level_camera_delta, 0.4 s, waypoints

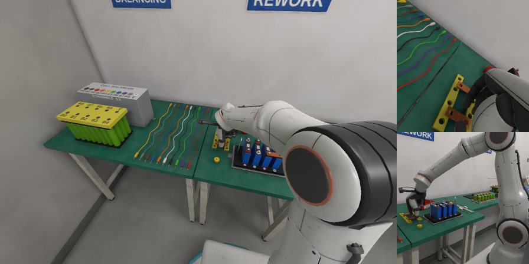R 129 604 586, 0 100 -3, 28 3 96, 16, tips 24 39 154, 24 92 156, 9 62 104, -14 57 93, -30 56 84. Base. Camera 626, 0 67 74, 100 0 0

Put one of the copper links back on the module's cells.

R500504500500500500501t500500500i499502500m500500502r500500501l501500501 B500500500
